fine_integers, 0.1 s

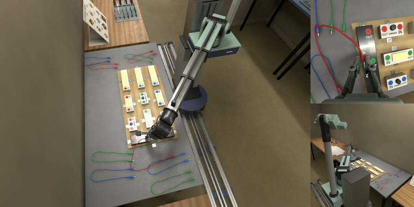R 680 -628 102, -19 -31 -93, -98 14 16, 12. Base. Camera 1033 -663 1096, -50 12 -86, 22 98 0
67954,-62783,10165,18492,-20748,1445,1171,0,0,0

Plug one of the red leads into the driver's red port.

66310,-65486,10852,16295,-20451,3257,19,0,1,0
